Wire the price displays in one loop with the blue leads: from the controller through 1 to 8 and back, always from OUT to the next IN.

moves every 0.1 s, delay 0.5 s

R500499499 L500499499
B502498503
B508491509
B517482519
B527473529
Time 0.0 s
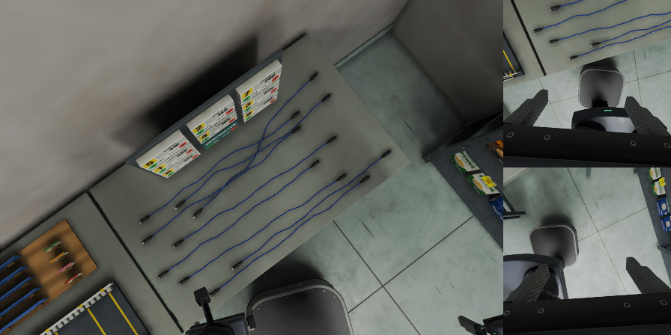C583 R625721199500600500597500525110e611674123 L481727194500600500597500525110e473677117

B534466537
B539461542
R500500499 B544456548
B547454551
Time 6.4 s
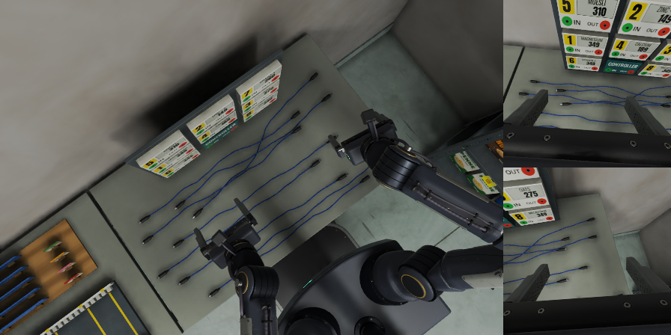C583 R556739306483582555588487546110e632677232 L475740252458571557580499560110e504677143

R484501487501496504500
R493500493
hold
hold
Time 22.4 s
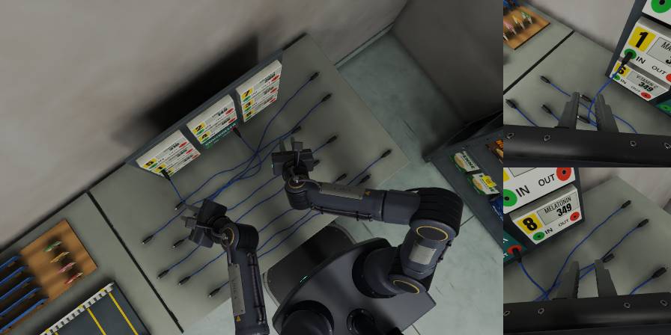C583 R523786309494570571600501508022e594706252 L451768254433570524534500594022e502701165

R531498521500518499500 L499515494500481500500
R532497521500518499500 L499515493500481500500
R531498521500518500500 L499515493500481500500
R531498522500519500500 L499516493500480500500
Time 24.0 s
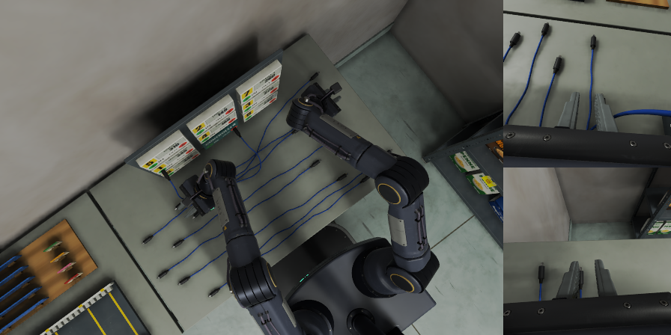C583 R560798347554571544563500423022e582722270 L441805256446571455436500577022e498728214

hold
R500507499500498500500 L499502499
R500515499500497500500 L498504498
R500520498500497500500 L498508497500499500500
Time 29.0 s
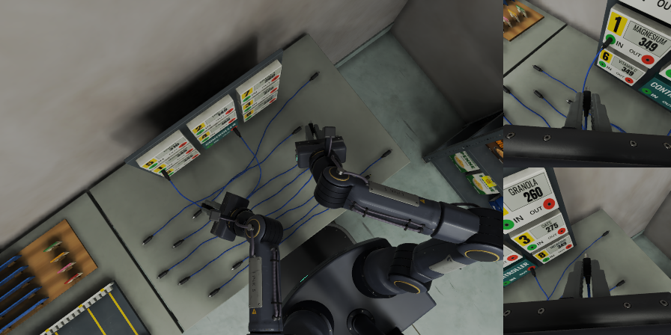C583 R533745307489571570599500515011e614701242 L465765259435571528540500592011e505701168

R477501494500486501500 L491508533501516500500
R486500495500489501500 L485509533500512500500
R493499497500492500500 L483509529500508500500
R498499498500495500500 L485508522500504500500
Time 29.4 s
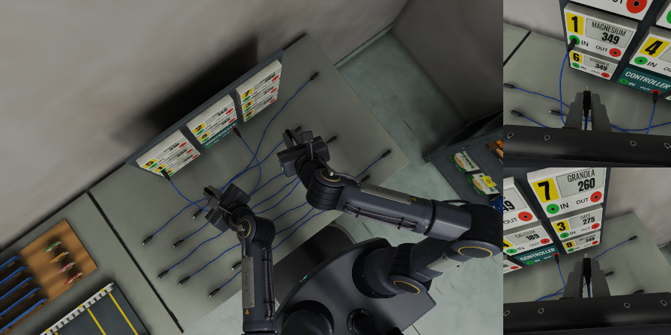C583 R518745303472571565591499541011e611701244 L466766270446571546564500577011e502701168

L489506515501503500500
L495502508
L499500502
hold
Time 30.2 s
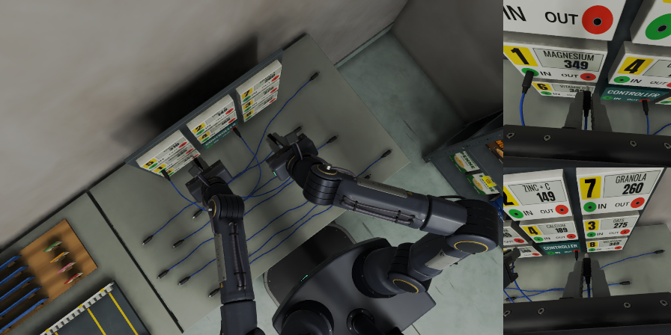C583 R509746301458571557580500559011e609702246 L458772290459570558581499559011e494708181

hold
hold
L498502503
L495503507
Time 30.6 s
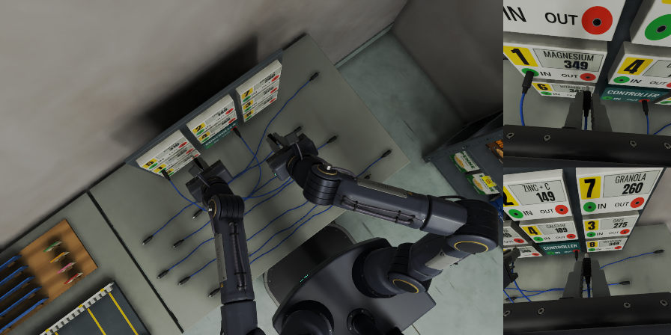C583 R509746301458571557580500559011e609702246 L458771289459570558581499559011e494708181

R501500500 L494503508
L495501507
L495500506
L495499507
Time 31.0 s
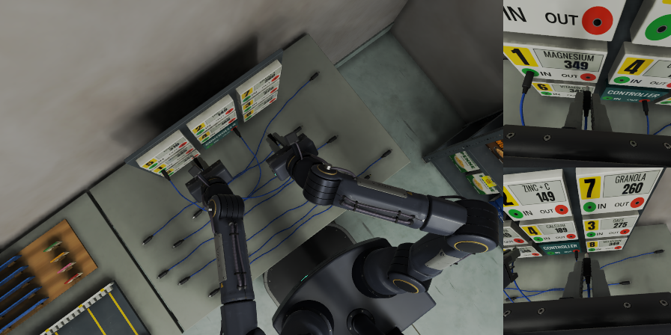C583 R509746301458571557581500559011e609702246 L457772290459570558581499559011e494708181

L494499509
L492499511
L492499510
hold
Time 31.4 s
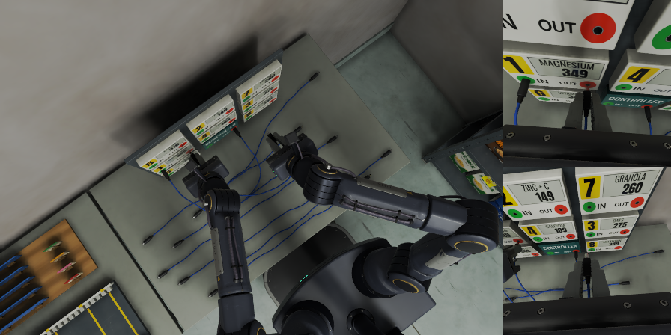C583 R509746301458571557581500559011e609702246 L455773293459570558581499559011e493710184

L495499506502500502500
hold
hold
L499499502501500501500
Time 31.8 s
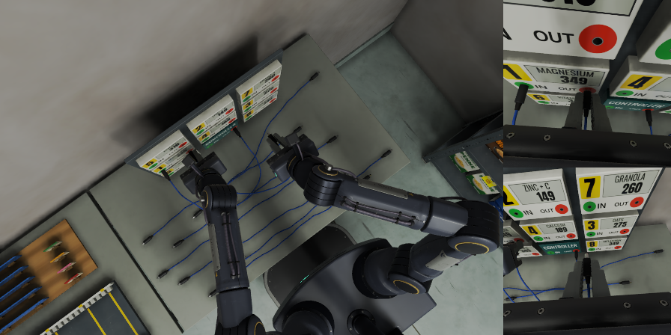C583 R510746301458571557580500559011e609702246 L453773295459572556581499559011e491712187

L501499498500500501500
L502499497
hold
hold
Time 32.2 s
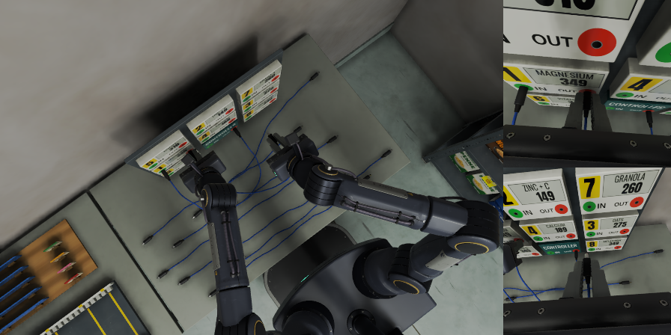C583 R510746301458571557581500559011e609702246 L453773295459572556581500559010e491712188

hold
hold
hold
L502499498500500500512
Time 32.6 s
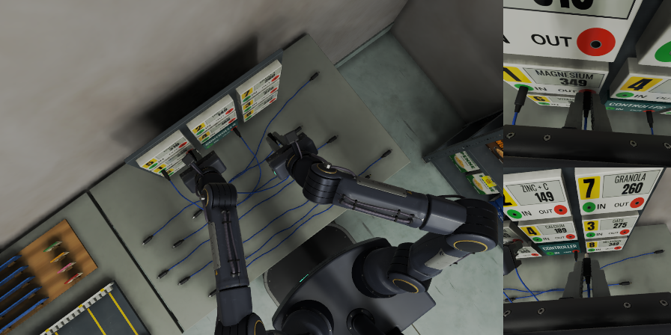C583 R509746302458571557581500559011e609702246 L453773295458572556581501559010e492711187

hold
hold
hold
hold
hold
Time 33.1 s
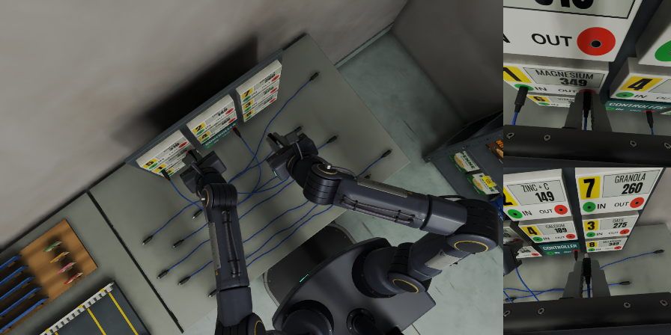C583 R509746301458571557581500559011e609702246 L453773295458571556581500559010e492711187

hold
L503496496
L506492491
R499497496 L511485481
R496494493 L513482470501500501500
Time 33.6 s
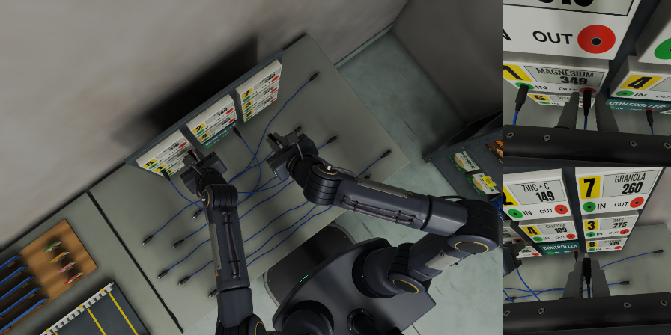C583 R509746301458571557581500559011e609702246 L454773295458572556581501559022e492711187

R489490486 L511482458
R483486481 L505488451
R473487478 L495493447
R466491478 L486496449
R457497480 L478498451
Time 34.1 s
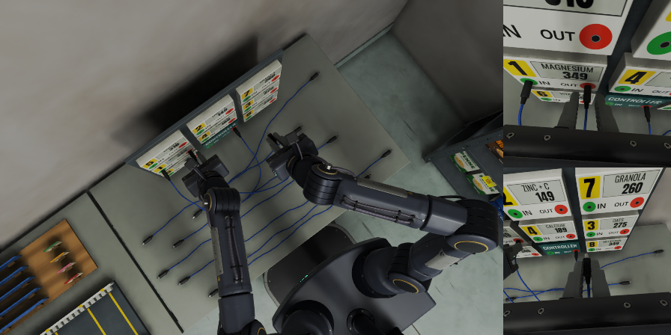C583 R509746301458571557581500559011e609702246 L456770291458572556581501559022e493709183

R453500483 L474499455
R455504493 L476499464
R459507504 L482499473
R466509514e465518510 L489499483
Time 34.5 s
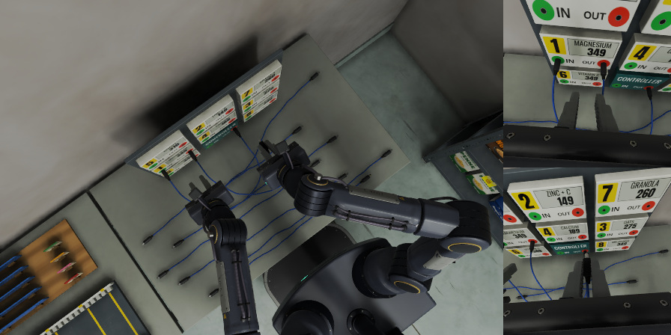C583 R502741294458571557581500559011e604702246 L458765272458570557581501559022e497703164

R474510520 L495499491
R482509520 L498498496
R488506517
R494502510
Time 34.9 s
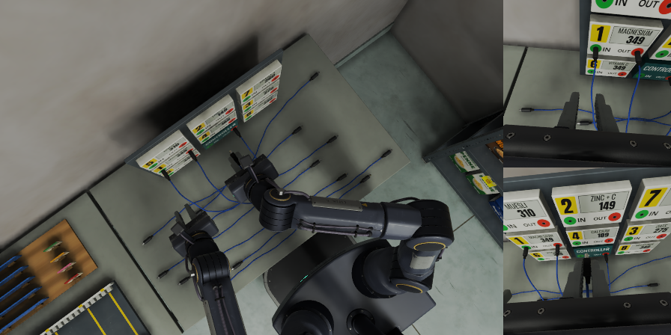C583 R483741288459571557581500559011e586706246 L448764254458570557581500559022e499702150

hold
hold
hold
hold
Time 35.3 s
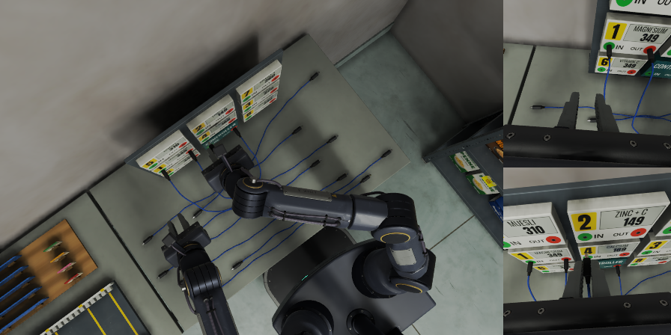C583 R471745295459571557581500559011e572713250 L444764249458571557581501559022e500702146

hold
hold
hold
hold
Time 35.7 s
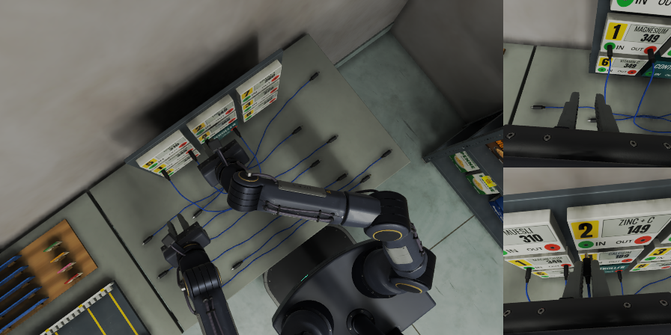C583 R469746298458571557581500559011e570715251 L444764249458571557581501559022e500702146

hold
hold
hold
hold
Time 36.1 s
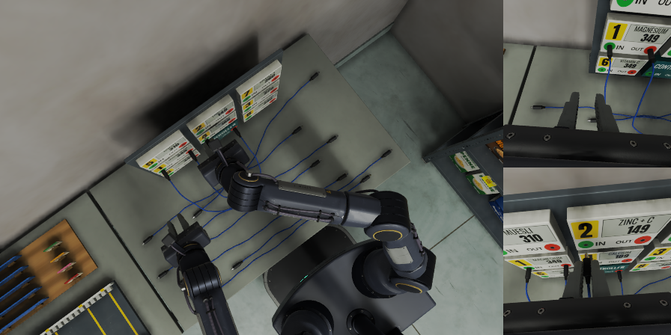C583 R469746298458571557581500559011e570715251 L444764249458571557581501559022e500702146

hold
hold
hold
hold
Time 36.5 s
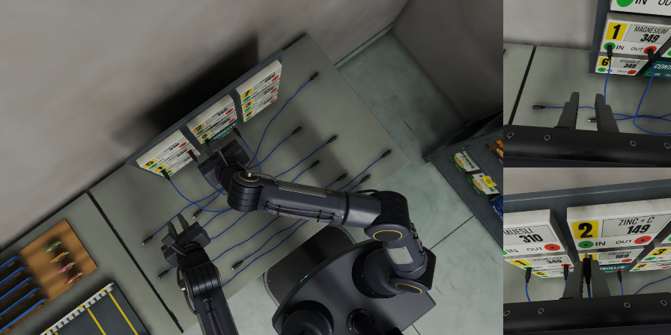C583 R469746298458571557581500559011e570715251 L444764249458571557581501559022e500702146

R499503504
R496506508
R494506510
R495502508
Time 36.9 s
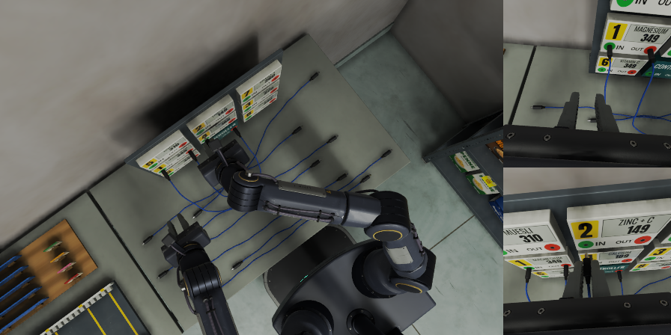C583 R469746298458571557581500559011e570715251 L444764249458571557581501559022e500702146

R496500507
R496499507
R495498509
R494499511
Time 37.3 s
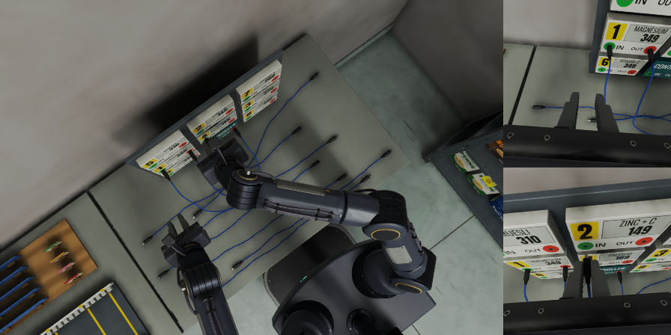C583 R468748299458571557581500559011e569716252 L444764249458571557581501559022e500702146

R494499510
hold
R497499507
R497499507502500502500
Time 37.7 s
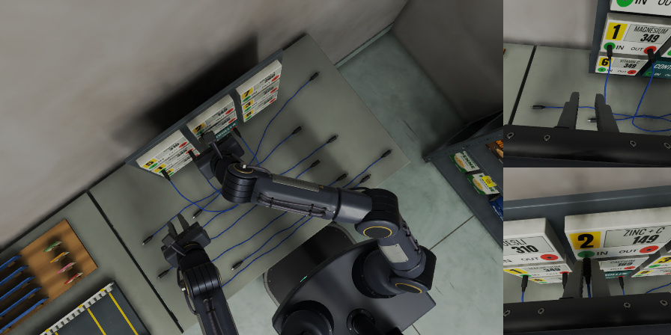C583 R466748302458571557580500559011e566718253 L444764249458571557581501559022e500702146

hold
hold
R500499503501500501500
R503499499
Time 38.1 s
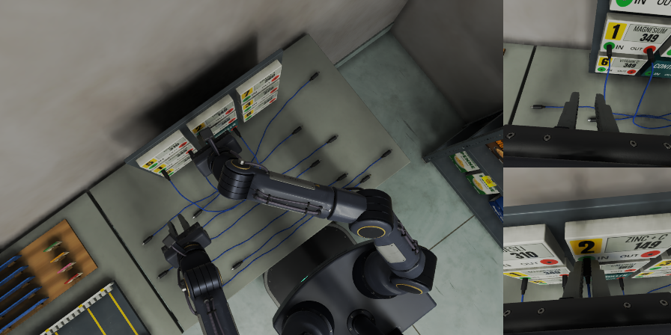C583 R465748304459572556580499559011e563721253 L445764249458571557581501559022e499702147

R503499498 L501500500
R503499498500500500500
hold
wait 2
R503499498500500500511
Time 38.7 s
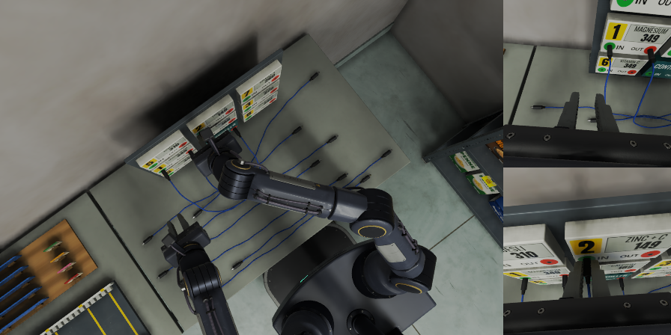C583 R465748304459572556580500559011e564720253 L444764249458571557581501559022e499702147

hold
hold
hold
R503499498
hold
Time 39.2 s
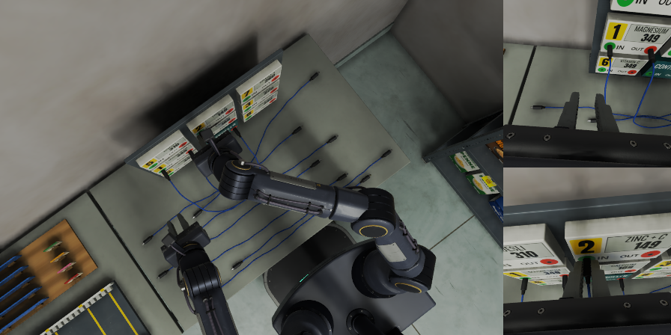C583 R465748304459572556580500560011e565719253 L444764249458571557581501559022e500702146

R503497497
R506492493
R514487485501502500500 L501499499500498500500
R525485477501505501500 L499499498500494500500
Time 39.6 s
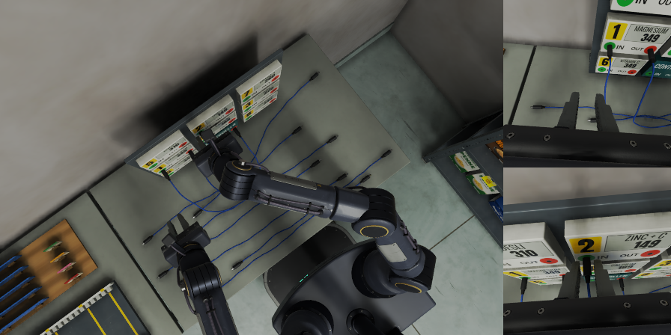C583 R465748303459571556580500560022e565719253 L444764249458571557581501559022e500702146

R535488473501510501500 L497499496500490500500
R541497474500514500500 L494499494500485500500
R543505479500518500500 L492500493500482500500
R541510487500519500500 L491502492501481500500
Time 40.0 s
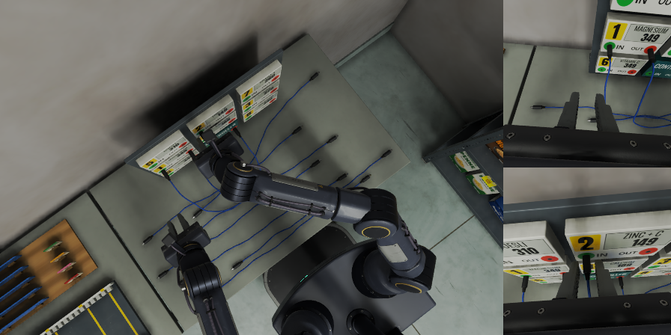C583 R466747302459572556580500560022e566718252 L444764249458571557581501559022e500702146

R538514495500519500500e511494495 L489505491500480501500
R535517503499519500500 L488507490500480501500
R532519510499519500500 L488508490500480500500
R530521513500519500500 L488509489500480500500
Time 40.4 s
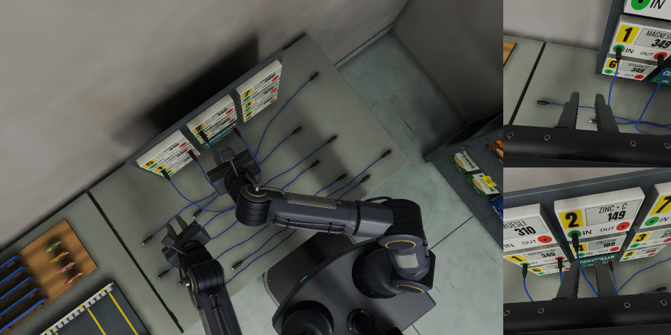C583 R479743292466570562587500549022e577709246 L443764248451571550572500570022e500701148

R530522515500519500500 L488510489500480500500
R529522517500519500500 L487511489500481500500
R528522518500519499500 L487511489500481500500
R528523518500519499500 L487511489500481500500e492506521
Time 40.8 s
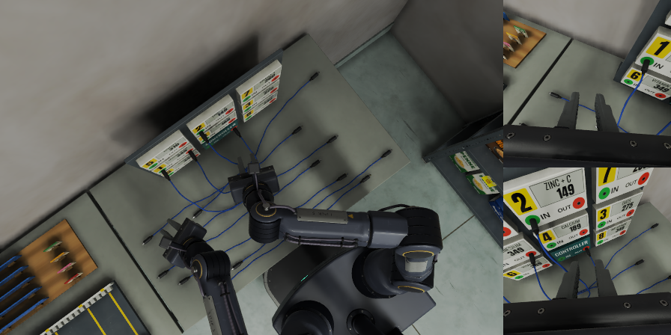C583 R494749289483570569597500523022e583705243 L438766244438571535550501587022e499701153

R527522518500518500500 L487511490500481500500
R528523518500519501500 L487511489500481501500
R528523518500519500500 L487511489500481501500
R528522518500518500500 L488510489501481500500
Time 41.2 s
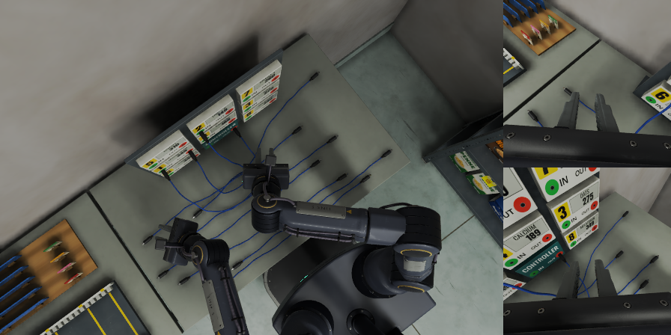C583 R507758296503570571600501496022e582706243 L432771240431571516523500597022e497702161

R528523519499519500500 L487511488500480500500
R527524518500519500500 L487513489500480500500
R525529519500519500500 L486518492500480500500
R520534519500518500500 L486525495500481500500
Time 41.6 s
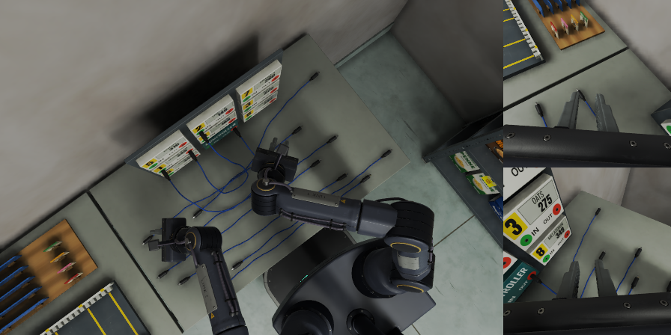C583 R518768304522570568595500469022e579708246 L426776235429571496495501600022e494705170

R512539519500517500500e480525522 L488532500500483500500
R504541517500514500500 L489537504500486500500
R499537514500511501500 L491534507500489500500
R497526508500506501500 L494525506500493501500
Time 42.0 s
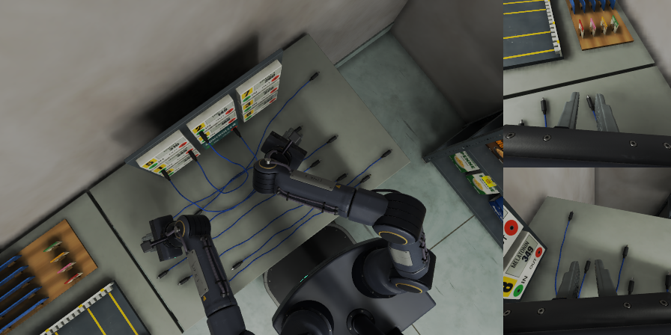C583 R529778312540571559583500444022e575712250 L420781231433571476467500594022e491709180

R498514504500503500500 L498514503
R499505501
L501500500
hold
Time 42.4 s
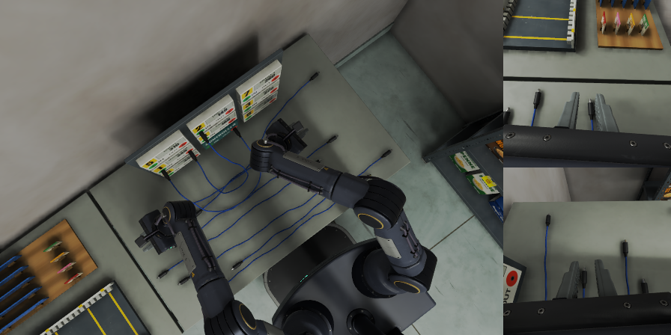C583 R534794320553570547567500425022e567721259 L414794231442571460444500583022e485718193

hold
hold
L501499499
R500499499
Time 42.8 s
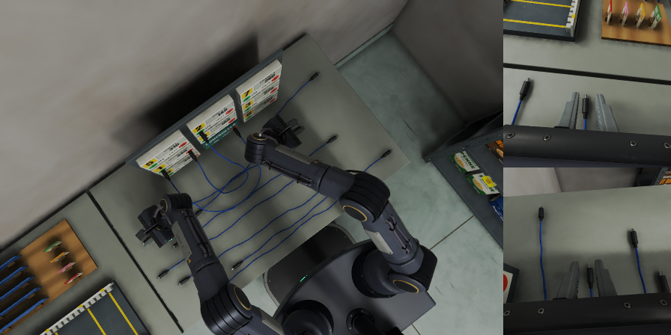C583 R533802322556571544562500421022e563727261 L413802233444570456439500579022e483724199

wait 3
R501507498500499501500 L500507499501499500500
R502515497501498501500 L500515499
R502520498501498500500 L500521498500499499500
R501520498500498500500 L500519498
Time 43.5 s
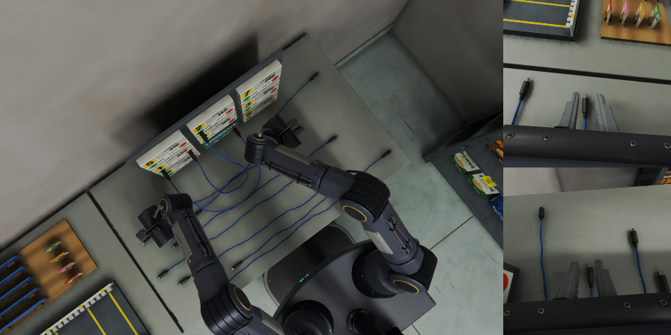C583 R533802322556571544562500421022e563727261 L413802233444570457439500579022e483724199

R501518499 L500517499
R502514499 L501513500e494508504
L501507500
R501502499
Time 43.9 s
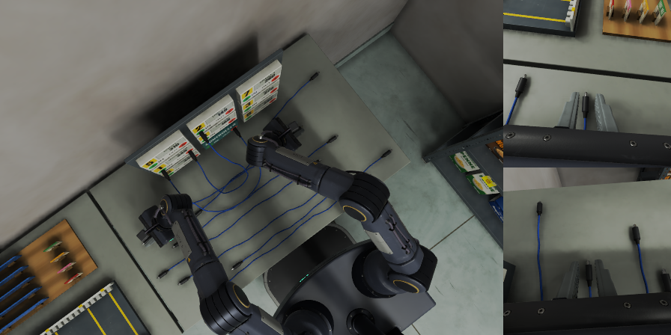C583 R533806322554571545563501423022e562727261 L412806232444571457438500579022e483725200

hold
R501500500500500500478 L501499499500500500478
hold
hold
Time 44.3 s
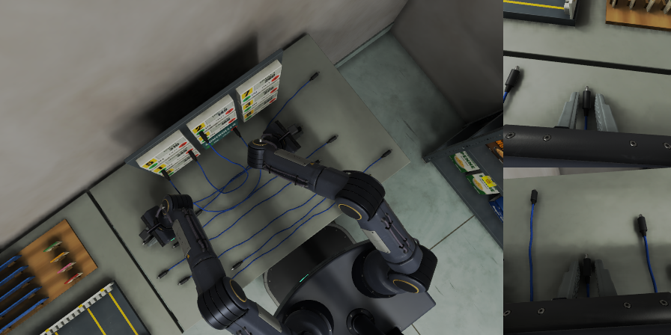C583 R533813322554571546564500423022e561730262 L412813232445571456438500578022e481728202

hold
hold
hold
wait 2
R501492497500498500500 L503492499500502500500
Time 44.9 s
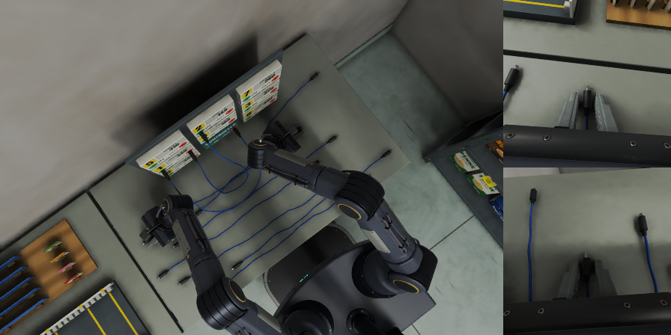C583 R533813321554571546564500423017e560730263 L412813232445571456438500578019e480729202

R502484495500496500500 L506483498500504501500
R504472491500492500500 L511470497500508501500
R504464488500489500500 L516461497500511501500
R503462486500487500500e526473487 L521454498500514500500
R502463485500486500500 L525452501500515500500
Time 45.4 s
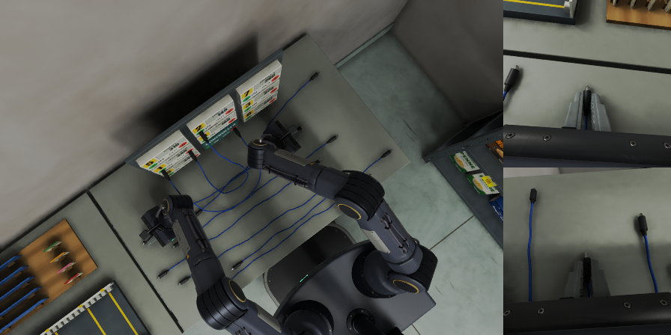C583 R533813321554571546564500424011e560730263 L412813232445571456438500579011e480729202

R502466485500486500500 L526452503500515500500
R501468484500485500500 L527452505500515500500
R500470484500486500500 L527453504500515500500
R500470485500486500500 L528454505499516500500
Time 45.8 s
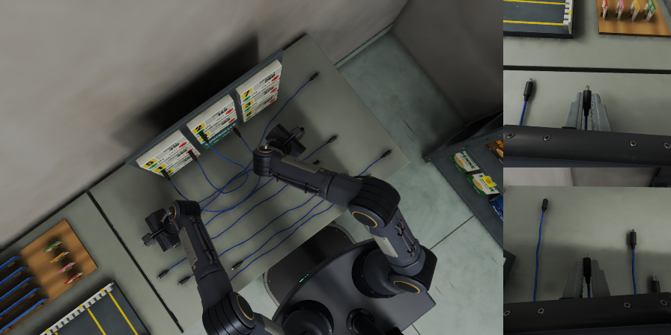C583 R534801318548571552574500432011e566722258 L417800231439570464449500586011e485720195

R499470485500485500500 L528454506499516500500
R498470485500484500500 L529454508500517500500
R496472487501483500500 L529458510500517500500
R494474489501483500500 L529462513500518500500
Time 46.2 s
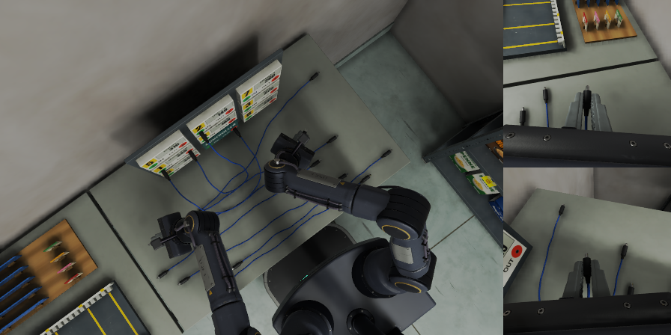C583 R535787311535571561586500450011e578711252 L428780233432571479470499595011e493708180

R491479491500483499500 L528467517500519500500
R489482493500482500500 L527472520500519500500
R487487497500482500500 L526479523500519500500
R485490499500482500500 L525484525500519500500
